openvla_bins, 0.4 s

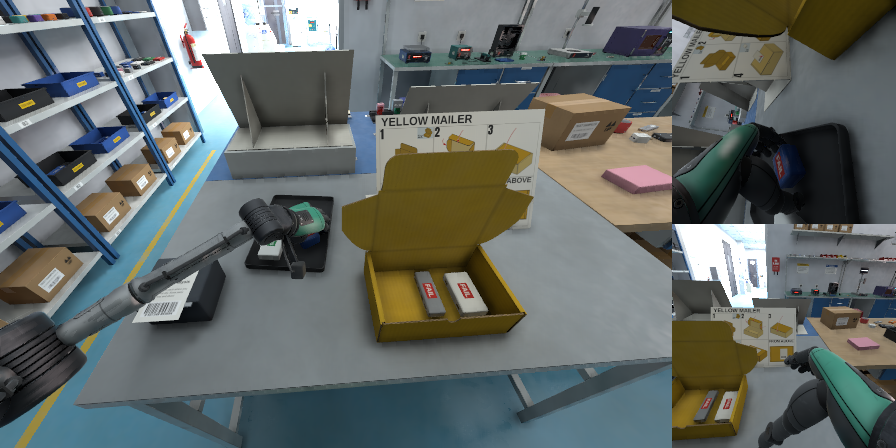R 446 37 266, -52 38 76, 29 -76 58, 96, tips 15 -12 123, 21 106 124, 4 106 125, -13 107 122, -28 104 102. L -75 33 636, -22 35 91, -83 42 -36, 68, tips 15 -5 124, 21 -88 125, 4 -88 126, -13 -89 122, -28 -91 109. Base. Head 6 35. Camera 474, -1 -74 -67

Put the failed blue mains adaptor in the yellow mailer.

128 128 128 128 128 128 255 128 128 128 128 128 128 128 128 128 128 128 128 128 128 128 128 128 127 128 128 128 154 128 123 128 128 131 128 128 132 128 128 132 128 128 134 129 128 128 128 128 128
